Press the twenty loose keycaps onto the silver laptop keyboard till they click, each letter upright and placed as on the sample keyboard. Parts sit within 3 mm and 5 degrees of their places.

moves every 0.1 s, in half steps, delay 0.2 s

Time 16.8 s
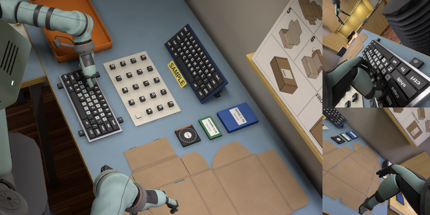C553 R514797393500600500596500526081t513490603i518589604m503590605e471758315 L463844527500600500457500590012t514479590i515446592m505463557e384799561

L520470516t500498500i499498500m500500502
L549474535m500500503
L568482549m500500504
L574490554m500500503
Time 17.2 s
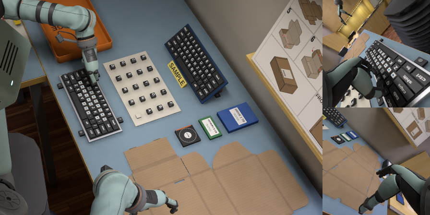C553 R514797393500600500596500526081t513490603i518589604m503590605e471758315 L467840530500600500457500590012t514478590i515445592m505463558e386797562

L574494554m500500502
L572496551
L572498551
L574500552
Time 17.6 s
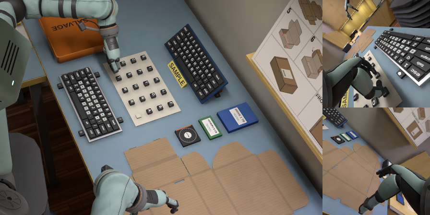C553 R515797393500600500596500526081t513490603i518589604m503590605e471758315 L484838542500600499457501590011t514477590i514444592m505464562e402798562

L574502554
L574504554
L561510543
L538518525
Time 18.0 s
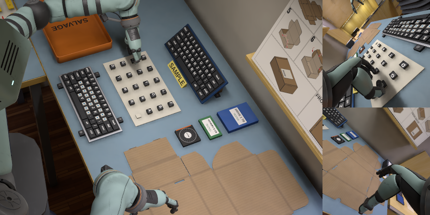C553 R515797393500600500596500526081t513490603i518589604m503590605e471758315 L501839554500600499457501590011t514477590i514444592m505464562e421799558

L518520513
L503518505
L498512500
hold
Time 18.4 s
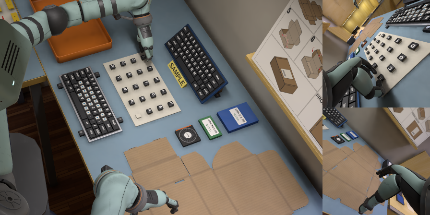C553 R515797393500600500596500526081t513490603i518589604m503590605e471758315 L509843560500600499457501590011t514477590i514444592m505464562e435798552

L498500498
L498498498
hold
hold
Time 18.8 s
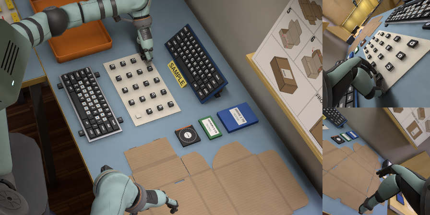C553 R515797393500600500596500526081t513490603i518589604m503590605e471758315 L509845560500600500457500590011t514477590i514444592m505464562e435799551

hold
L496496497
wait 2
Lt501498501i501503500
Lt501495501i501505500
Li501505500
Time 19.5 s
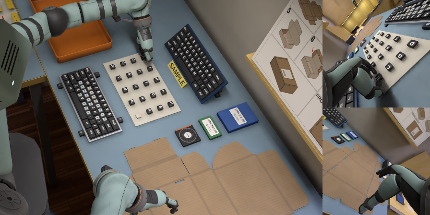C553 R515797393500600500596500526081t513490603i518589604m503590605e471758315 L508845559500600500457500590011t514477590i514444592m505464562e435799552

Lt500497500i500505500
Lt500500499i500505500
Lt500501499i500502499
Lm500500498
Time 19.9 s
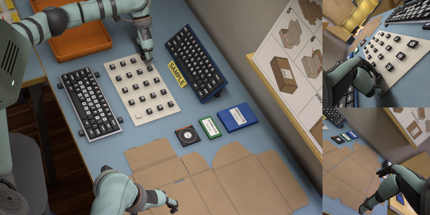C553 R514797393500600500596500526081t513490603i518589604m503590605e471758315 L508845559500600500457500590005t515474591i515448592m505464562e435799552

Lt500497498i500503498m500500497
Lt500497499
L496494499m500500498
L496492499m500500498
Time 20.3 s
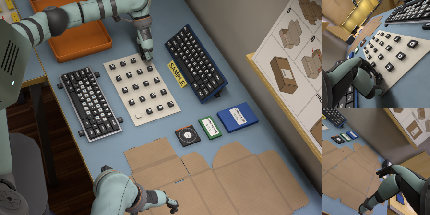C553 R515797393499600500596500526081t513490603i518589604m503590605e471758315 L508845559500600500457500590006t515475590i515450592m505463560e435799552

L495480495
L488470490
L463468471
L438472448
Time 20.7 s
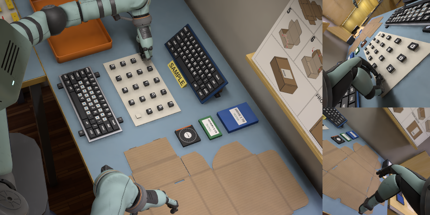C553 R515797393499600500596501526081t513490603i518589604m503590605e471758315 L508842559500600500457500590006t514475590i515450592m505463558e434798552

L428484438
L424494438
L426498438
L428500436
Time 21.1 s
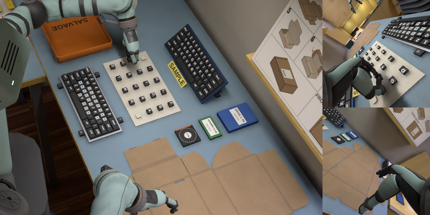C553 R514797393500600500596500526081t513490603i518589604m503590605e471758315 L495838548501600501457499590006t514475590i515450592m505464557e418799559

L426500436
L426500438e437500503
L426502438
L431506441
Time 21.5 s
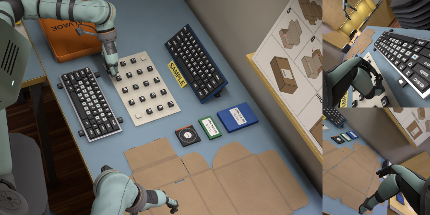C553 R515797393499600500596501526081t513490603i518589604m503590605e471758315 L479838534501600501457499590006t514475590i515450592m505464557e400798562

L449512456
L470518476
L486520489
L495516495
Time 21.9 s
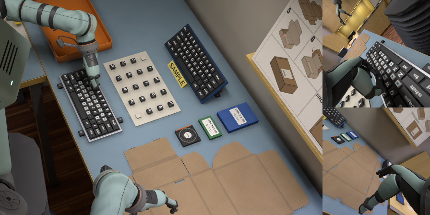C553 R514797393500600500596500526081t513490603i518589604m503590605e471758315 L466841523501600501457500590006t514475590i515450592m505464557e388798562

L498508500
hold
hold
hold
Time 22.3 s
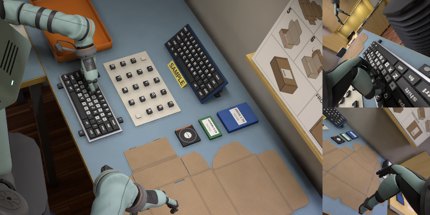C553 R515797393500600500596500526081t513490603i518589604m503590605e471758315 L465844523500600500457500590006t514474590i515449592m505464557e387800561

hold
Lt500499500i500502499
Li500501500
Lt500501500i500499500
Lt500502500i500498500
Lt500503501i500497500
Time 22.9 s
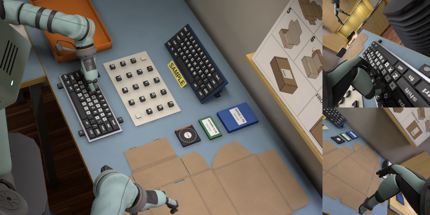C553 R514797393500600500596500526081t513490603i518589604m503590605e471758315 L465844523500600500457500590006t514474590i515449592m505464557e387800561

Lt500504501i500497500
Lt499504501i499497500
Lt499504501
L500496500t499504501
